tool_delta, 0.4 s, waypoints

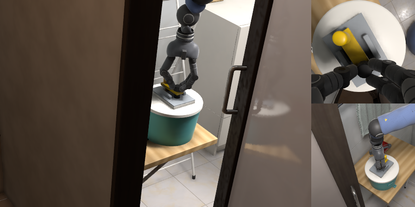R 166 865 1639, -1 100 0, 100 1 3, 14, tips 0 -20 175, 15 18 177, -15 16 176. Base. Camera 1083, 5 50 86, 100 -10 0

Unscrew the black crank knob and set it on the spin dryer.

R499501498501500408486t500529485i500477490m500480491 B500500500
